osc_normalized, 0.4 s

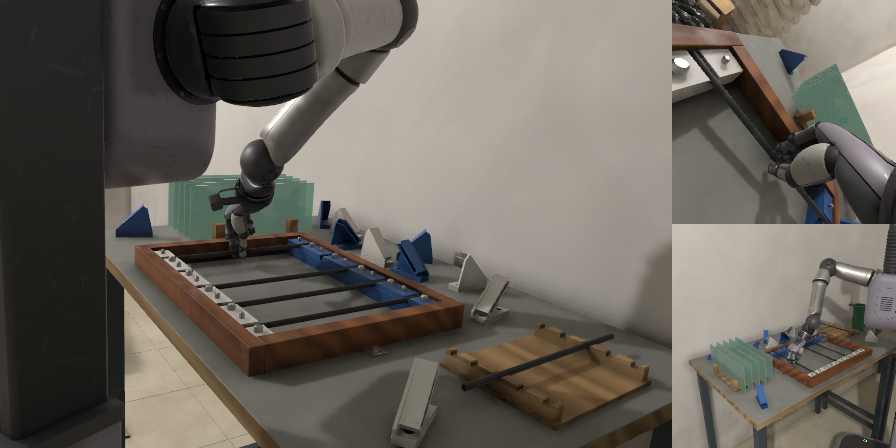R 393 144 828, 12 -6 -99, 42 91 0, 2, tips 12 33 104, 21 46 106, 5 49 105, -9 36 48. Base. Camera -356 -530 1113, 82 52 -22, 55 -83 7

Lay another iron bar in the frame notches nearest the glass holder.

[0.000, 0.000, 0.000, 0.000, 0.000, 0.000, 0.81, -0.008, -0.062, 0.012, 0.006, 0.043, 0.009, 0.001, 0.040, 0.007, 0.000, 0.000, 0.000, 0.000, 0.000, 0.000]
